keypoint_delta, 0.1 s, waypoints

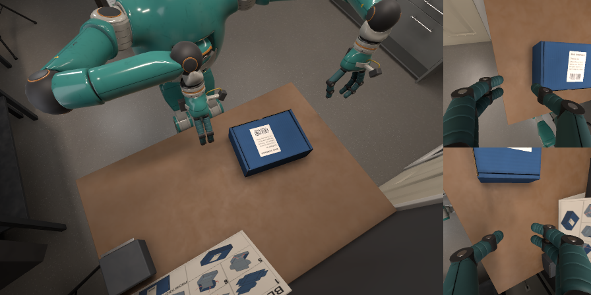R -47 609 314, 11 94 -31, 32 -33 -89, 45, tips 0 -32 146, 12 31 146, -12 31 147. L 393 610 467, -9 95 -29, -95 -17 -27, 45, tips 0 32 145, 12 -30 147, -12 -31 147. Base. Camera 808, 1 92 40, 100 -1 0

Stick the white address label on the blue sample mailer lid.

done
